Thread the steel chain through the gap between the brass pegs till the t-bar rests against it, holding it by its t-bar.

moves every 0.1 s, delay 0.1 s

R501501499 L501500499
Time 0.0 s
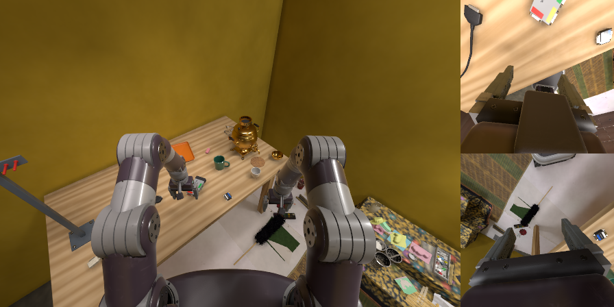C545 R554691351500600500400500500094e553572318 L448685363500600500600500500094e452572320

R500500499500497500500 L496499498500499500500
R498500499500493500500 L489498495500497500500
R496499499500484500500 L476496490500493500500
R493498500500473501500 L461492485500488500500
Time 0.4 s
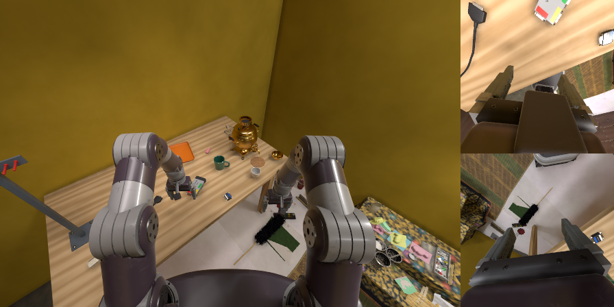C545 R553691350500600500400500491094e553572318 L444685361500600500600500504094e450571319

R489496500500465501500 L450489478500485500500
R488495501500459500500 L443488471500483501500
R488496501500457500500 L442487465500481501500
R487496500500456500500 L445487461500480501500
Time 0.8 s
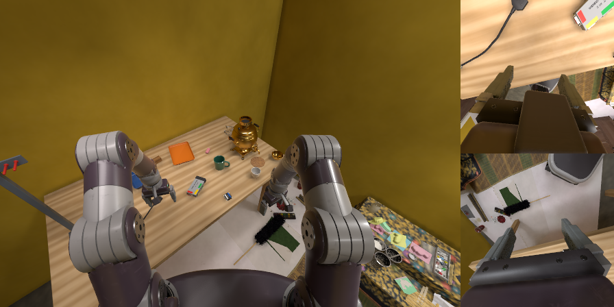C545 R548689351500600500421500439094e550571318 L421680351500600501596500527094e438566313

R487496500501456501500 L450487458499481501500
R487496501500456501500 L453487455499481501500
R488496501500455500500 L457487451499481501500
R488496500500456500500 L462487449499481501500
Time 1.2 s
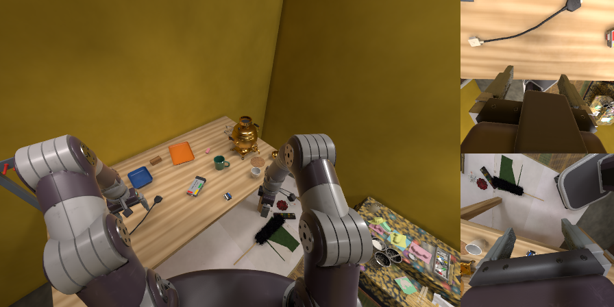C545 R542687352500600500477500403094e546570317 L399674332500600501584499554094e425560300

R488496500500456501500 L466487447499481501500
R487495501500456501500 L471487445499481500500
R487495501501456500500 L475487444499481500500
R487496500501456500500 L480487443498481501500
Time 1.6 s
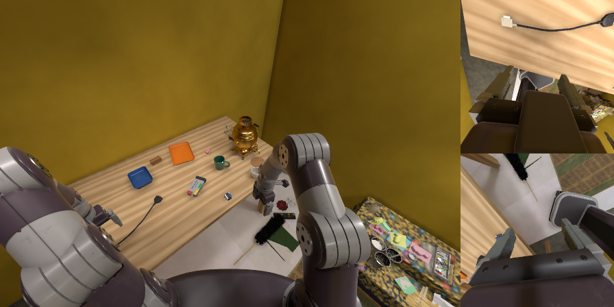C544 R536685353500600500544500410094e542569316 L384668309501600501565499576094e419554285

R488496500500456501500 L485487442498481501500
R488496501500456501500 L489487443499481500500
R489496501500460500500 L493488449499483500500
R490497500500466500500 L497490457499486500500
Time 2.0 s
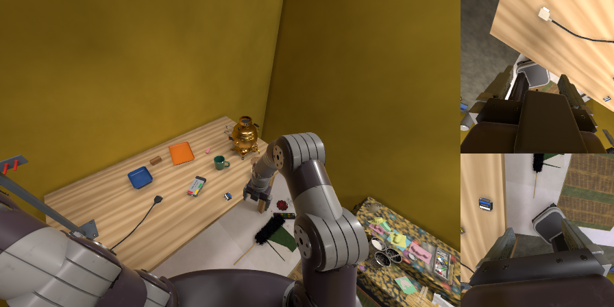C544 R530683353500600500591500458094e539568315 L378662285500600501541499591094e419550271

R493498500500477501500 L500494470498490500500
R497499499500487501500 L501497482498494500500
R500500499500494500500 L501498491
hold
